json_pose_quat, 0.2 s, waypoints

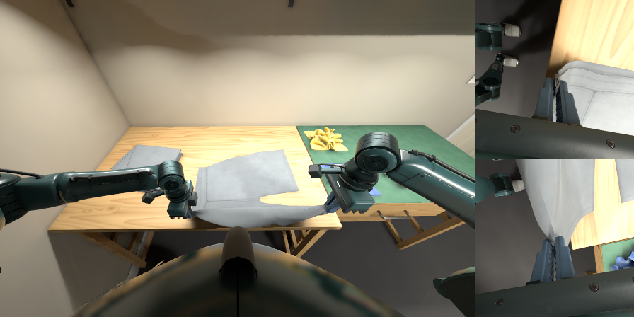R 333 -258 996, 0 0 -100, 100 0 0, 5. L 371 173 878, -1 0 -100, 100 0 -1, 6. Base. Head 0 45. Camera 111 0 1410, 71 0 -71, 0 -100 0
{"right": {"position": [0.333, -0.258, 0.996], "rotation": [0.000, 0.708, 0.706, 0.002], "gripper": 0.005}, "left": {"position": [0.371, 0.173, 0.878], "rotation": [0.004, -0.706, -0.709, 0.000], "gripper": 0.006}, "base": [0.000, 0.000, 0.000], "head": [0.001, 0.787]}

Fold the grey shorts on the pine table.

{"right": {"position": [0.362, -0.257, 1.012], "rotation": [0.001, 0.708, 0.706, 0.003], "gripper": 0.007}, "left": {"position": [0.380, 0.174, 0.883], "gripper": 0.008}, "head": [0.002, 0.786]}
